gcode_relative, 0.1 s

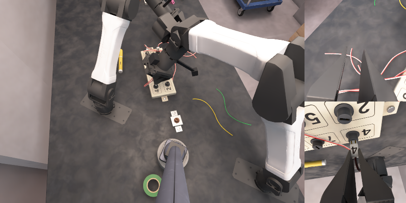R 220 159 53, -35 45 -82, -79 -61 0, 10. L 436 138 122, -17 -84 -52, -87 38 -31, 24. Camera -105 25 593, 40 19 -90, 43 -90 0

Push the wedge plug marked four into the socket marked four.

T1 G91 G1 X0.0 Y0.0 Z-0.9 A-0.2 B0.1 C0.0 S0.0
